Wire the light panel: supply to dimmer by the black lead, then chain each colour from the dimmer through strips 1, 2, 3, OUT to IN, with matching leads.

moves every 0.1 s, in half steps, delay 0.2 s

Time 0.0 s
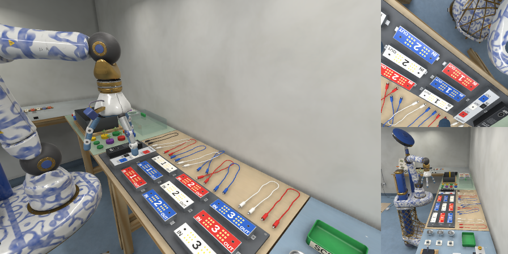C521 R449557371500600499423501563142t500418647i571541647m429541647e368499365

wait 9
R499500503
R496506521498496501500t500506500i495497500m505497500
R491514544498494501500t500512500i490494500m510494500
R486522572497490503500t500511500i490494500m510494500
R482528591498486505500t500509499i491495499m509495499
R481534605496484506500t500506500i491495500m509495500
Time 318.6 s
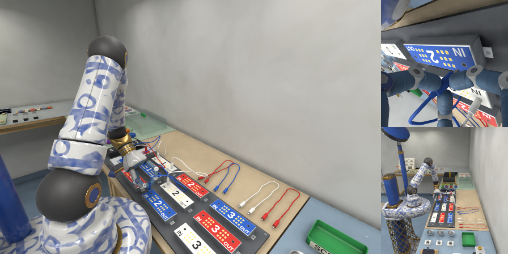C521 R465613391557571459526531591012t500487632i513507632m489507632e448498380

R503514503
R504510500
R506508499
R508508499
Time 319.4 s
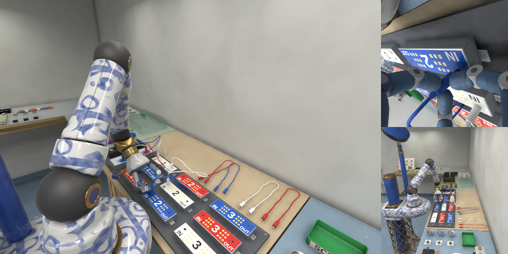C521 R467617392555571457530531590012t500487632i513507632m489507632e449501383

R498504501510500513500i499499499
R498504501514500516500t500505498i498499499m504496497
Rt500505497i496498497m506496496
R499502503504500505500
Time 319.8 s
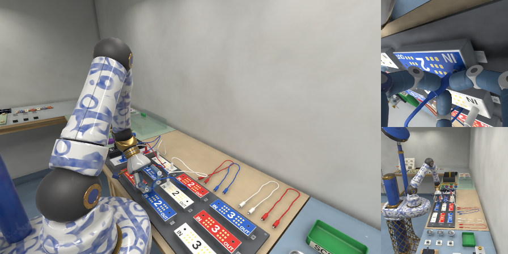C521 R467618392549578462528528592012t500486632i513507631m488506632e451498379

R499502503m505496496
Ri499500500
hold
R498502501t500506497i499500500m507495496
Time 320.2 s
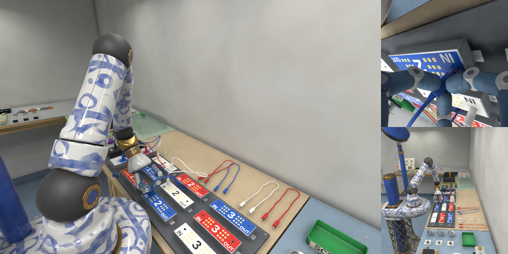C521 R467618392548580463527526593009t500487632i510505629m488507632e452497378

R495502504503500503500t500506496i498499498m508495495
R492502506504500505500t500507496
R492502506504500505500i498499499
R493504508504500505500t500506496m507494495
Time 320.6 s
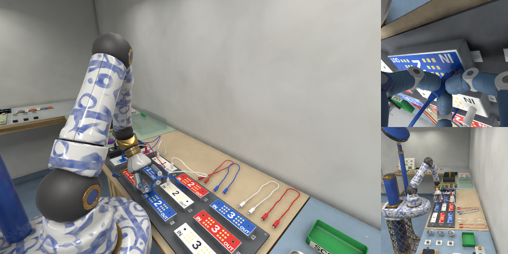C521 R466618392547581464527525593008t500487632i508505628m489507632e452496378

hold
R498506501
hold
R500506500
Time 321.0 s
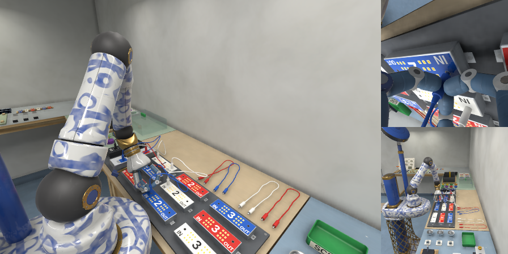C521 R465618393545582466526524593007t500487631i507504628m489508632e452496377

R502506499
hold
hold
hold
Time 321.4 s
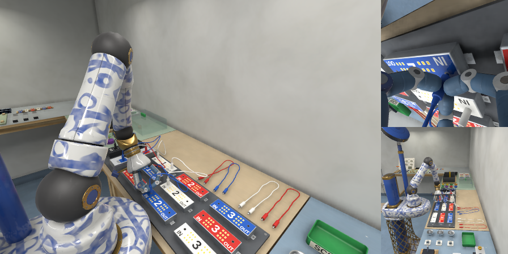C521 R465619393545582466526524593007t500487631i507504628m489508631e452496378

R500502500t500503499m503496498
R500498500502502505500t500500501m501500500
R502488499513504523500t500499500i501501500m499500500
R503476497524506539500t500498500i502501500m498501500
R506472495535504548500t500498499i503502500m498501499
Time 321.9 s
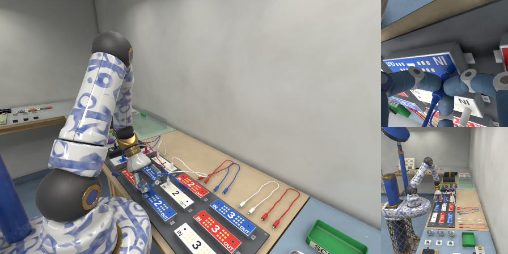C521 R465618393539586468526523594008t500487632i507504628m489509632e454494374

R506476493539502548500t500497499i503502500m497501499
R506484495539500542500t500497500i504502501m497501500
R508490494533500535500t500502501i503501505m500497501
R505494498521500521500t500504502i501500505m502497502
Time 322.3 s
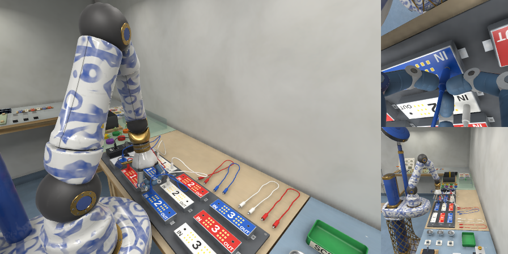C521 R465614392509599491522507597015t500483631i511506628m486510631e459484353

Rt500505501
Rt500505500i497498501m504497500
R500500500t500505500i496498500m505497500
Rt500504500i495498500
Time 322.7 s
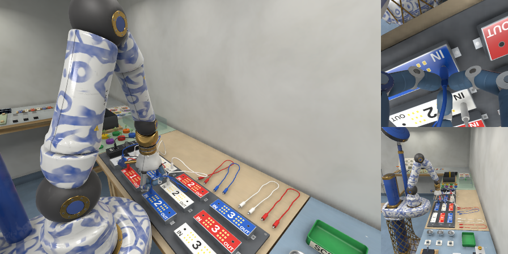C521 R466613392499600500522500598010t500488632i511506633m488507633e460483347

Rt500504500i495498500m505497500
Rt500499500i496497500m501499500
Rt500501499i499499499m502499499
Rt500505497i495497496m506496495
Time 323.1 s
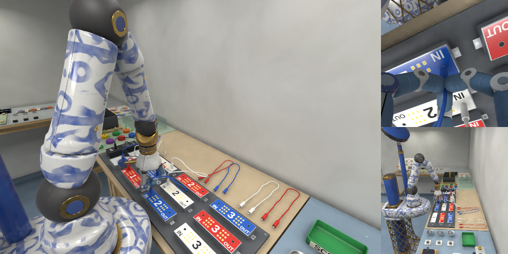C521 R466613392499600500522500598002t500491633i507504633m491505634e460483347

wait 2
R500502500i494497496m507496495
R500506500t500505497i493496495
R500512500t500506496m508495494
R500520500i492495494m509495494
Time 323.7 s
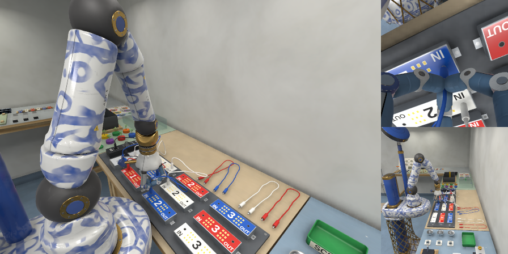C521 R466613392499600500522500598001t500492633i507504633m492505633e460483348

R500524500t500507496m510494493
R500526500t500507496i490494493
R500526500t500508495m511493492
R498528501t500509495i489494492m512493492
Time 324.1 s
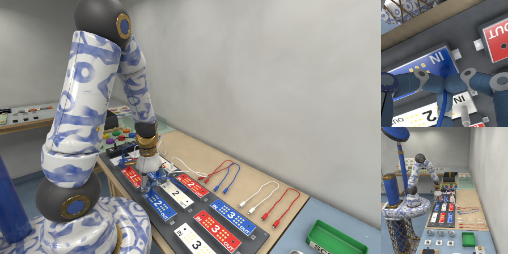C521 R466615392499600500522500598002t500491632i508504632m491505632e462484350

R499528503t500510495i488494492
R499528503i487493492m513492492
hold
Rt500511496i486492492m515491492
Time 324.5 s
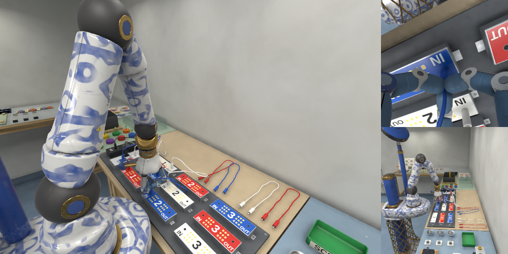C521 R466616392500600500522500598003t500491630i508504631m491505630e462484350

hold
R499526503
R501520502t500506498i491495495m509494495
R501514502t500496501i501501500m499500500
R501512502t500490502i509505502m492504502
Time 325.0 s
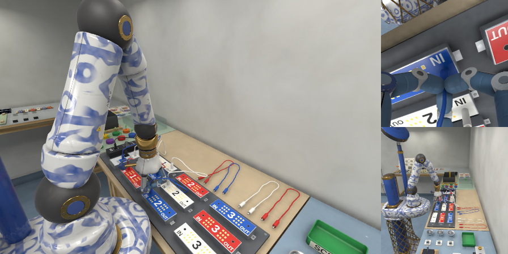C521 R466616392500600500522500598003t500491630i508504631m491505630e462484350

R500508500t500489503i510507503m491506503
R500504500t500488504i512508504m490507504
R499500498t500493503i505504502
R500494500t500499500i501501500m499501500
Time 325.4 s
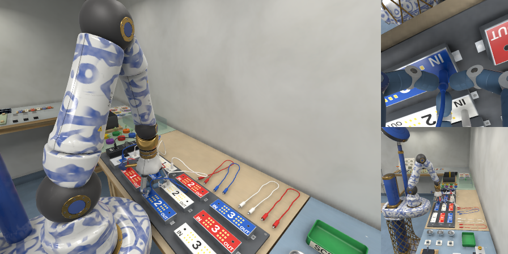C521 R466617392499600500522500598023t500480632i517509632m484510632e462485351

R500490500t500503500i498499500m502499500
R495478504t500505498i497498498m503498498
R491464509t500502500i498499500m502499500
R484454514t500502499i497498498m502498498
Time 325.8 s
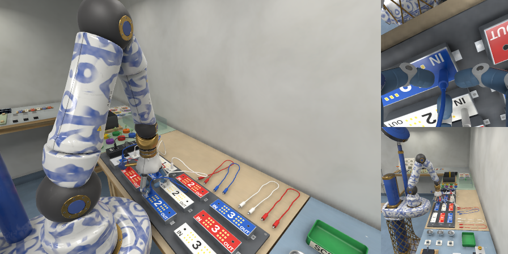C521 R465614393499600500522500598022t500482632i517510632m484510632e461483349

R480448518t500499501i500500501m499500501
R479442521m500500501
R480438520
R487446515
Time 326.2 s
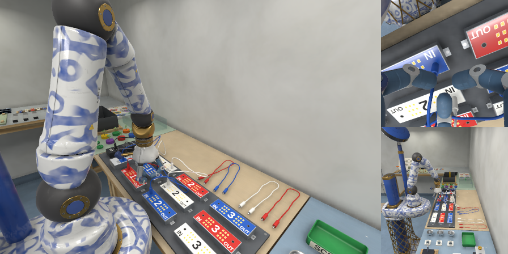C521 R462604396500600500522500598021t500481633i516509632m484509632e453480343

R493462508
R497480503
R500494500
hold
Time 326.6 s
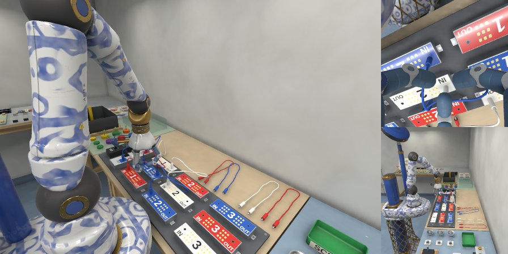C521 R460595398500600500522500598022t500481633i516509633m484509633e447479338

hold
hold
R523498512499488503500
R549496526499474507500
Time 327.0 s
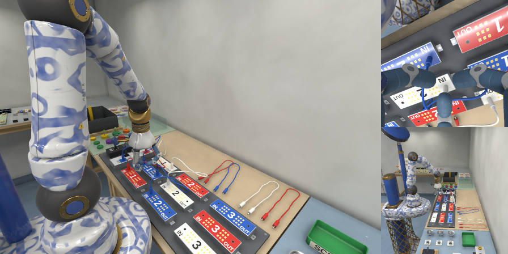C521 R460595398500600500522500598022t500481633i516509633m484509633e448479338

R580496541497456512500
R597494550498444514500e602530542
R611494557498438516500
R617496561501436517500
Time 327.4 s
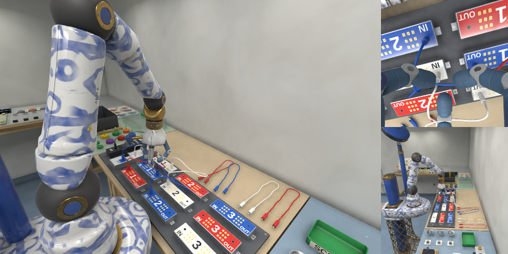C521 R474594405492600496494503600022t500481633i516509633m484509633e462483345

R617512559502434519500
R614530558504432518500
R616546557506432519500
R611554557509434520500
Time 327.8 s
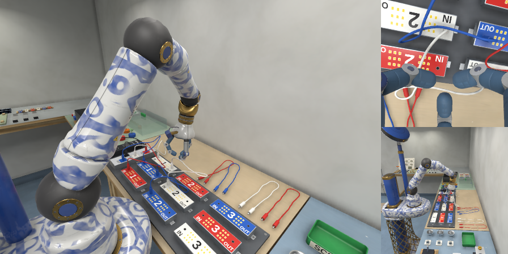C521 R498596417481598490449499586022t500481633i516509633m484509633e487497355

R603564552509440520500
R589574546508450518500
R549588526503470516500
R507590506498488514500
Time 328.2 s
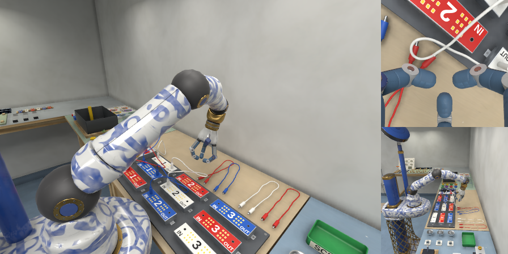C521 R521611428470594484418483555022t500481633i516509633m484509633e504524367

R479564492492498517500
R472534486490500518500
R478512490494500511500
hold
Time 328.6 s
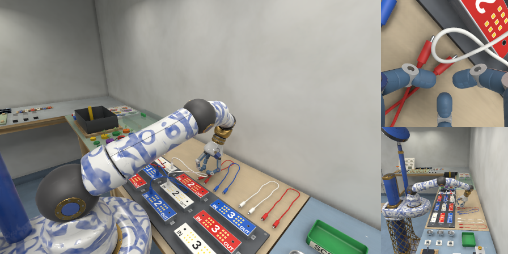C521 R518622426460589478419477554022t500481633i516509633m484509633e508538372

hold
hold
R501508493499494498500
R501516488497488499500
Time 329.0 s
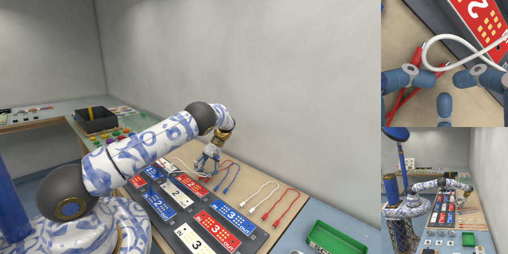C521 R516623426459588478419476554022t500481633i516509633m484509633e508538372

R499518494
R497516503
R491510513
R484506523
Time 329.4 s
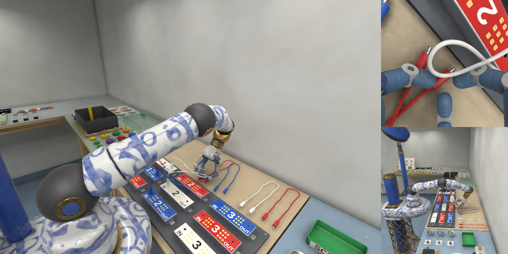C521 R516626425460588474416477550021t500481632i516509633m484509633e508540374

R479506531500508500500t500499501
R479506531501516502500
R489502518501514502500
R497496503t500497503
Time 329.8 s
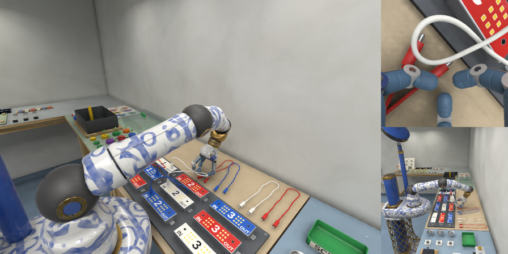C521 R513627430459588476419477554020t500483631i516509633m484509633e506542377

R501492497
R501492497
hold
Rt500501499
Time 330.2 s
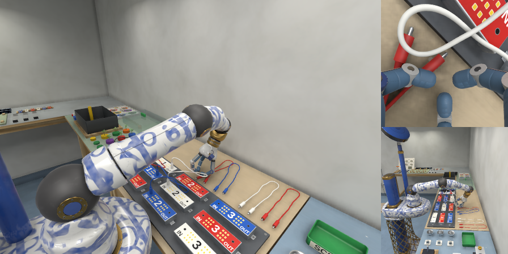C521 R513626431458588478421477556022t500480634i516509633m484509633e506541376

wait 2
R503480503508498488500t500495500i505503500m495503500
R510460507515498476500t500489500i510505500m490505500
R525442506524496461500t500486503i513508504m486508504
R544440504530496449500t500486507i515509510m485509510e475388443
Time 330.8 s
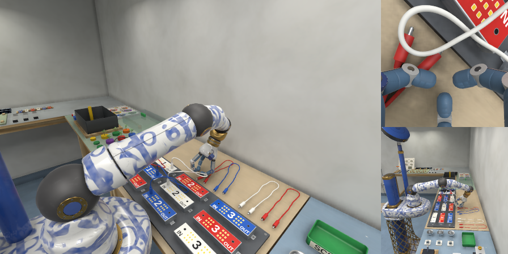C521 R513623431463591480419479555027t500478633i518511633m482511633e505533373

R566438501535496441500t500483513i514508512m486508512
R578446498536494438500t500485510i513507509m487508509
R572474498530496445500
R553502500523496459500
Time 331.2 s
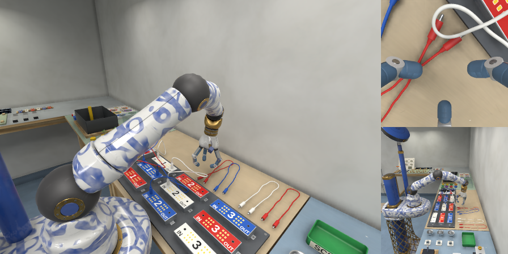C521 R525611433499600501413499550068t500458643i536521644m464521644e498511362

R529524500512498477500
R511532500t500499500
R502524499
hold
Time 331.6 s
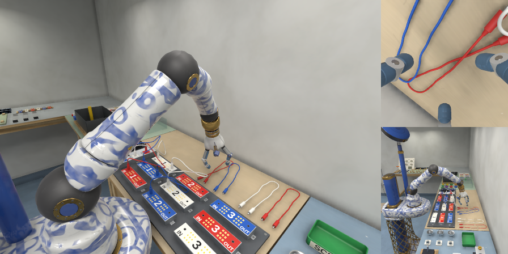C521 R535612433523596515413514548081t500452646i542524646m458524646e495507361

hold
hold
hold
R500504500
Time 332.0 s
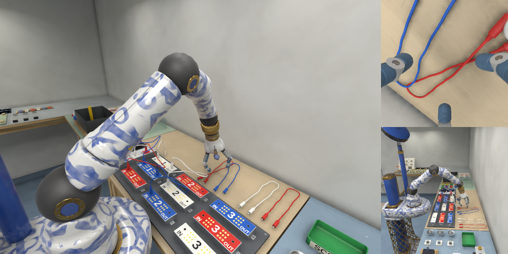C521 R535614433524596515413514548081t500451647i542524646m458525646e495507362

R498510501
R499512503
R500512500
R500510500
R500510500
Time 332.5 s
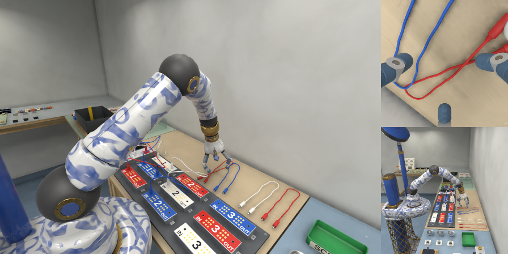C521 R535616433524596515413514548081t500451647i542524646m458525646e495509363

R500512500
R500512500
R498512501
R498512501
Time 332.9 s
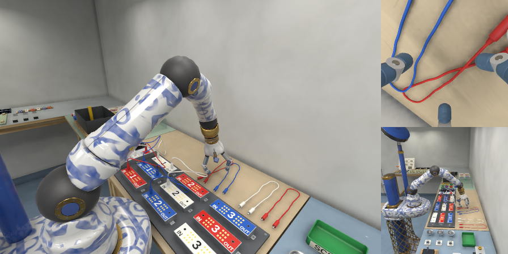C521 R535618433524596514413514548081t500451647i542524646m458525646e496510364

R498512501
R500510500
R500510500
R499510498
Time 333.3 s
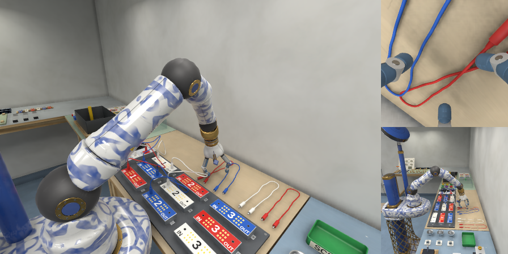C521 R535621433524596515413514548081t500451647i542524646m458525646e496511365

R497508497
R493502494i501501500
R492500493
R490500492i503502501
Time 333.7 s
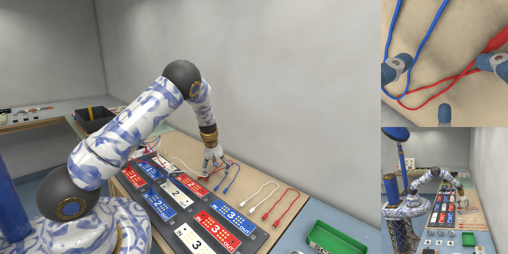C521 R534622433524596515413514548080t500451647i540523646m458525646e496511365

R489502494i504502501
R488502497
R488502499
R487500499i505503501
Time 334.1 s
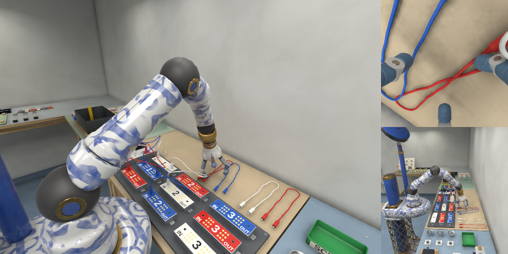C521 R532622432524596515413514548079t500451647i540523646m458525646e495509365

R487500499i506504501
R486502502
R486502504i506505500
R486502504
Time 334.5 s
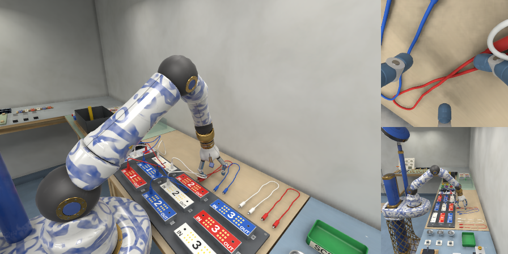C521 R529622432524596515413514548080t500451647i541522647m458525646e494508365

R488502503i506506500
R488502503
R486500504i506506500
R487500506i507507500
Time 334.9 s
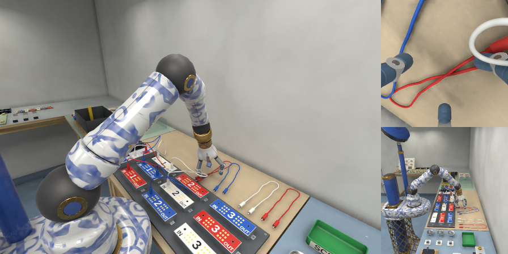C521 R527622432524596515413514548080t500451647i541523646m458525646e492508366

R491500509i500501500
R493500508i497498500
R493500508i496497500
R491500509
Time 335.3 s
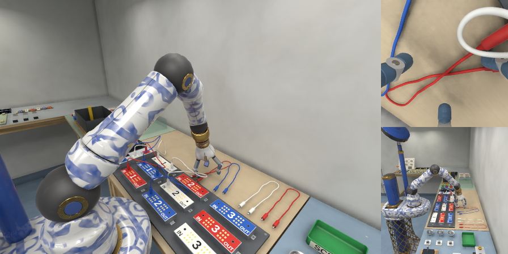C521 R525623434524596515413514548085t500451647i546527647m458525646e491508367

R491500509
R492500506
hold
hold
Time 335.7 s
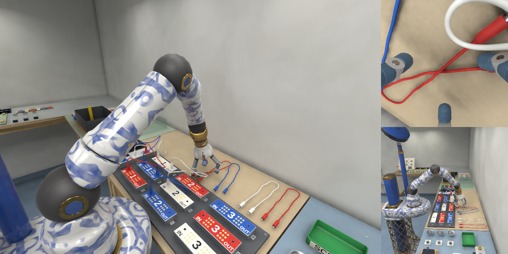C521 R523623435524596515413514548082t500451647i543525647m458525646e491508368

hold
hold
hold
R500480500
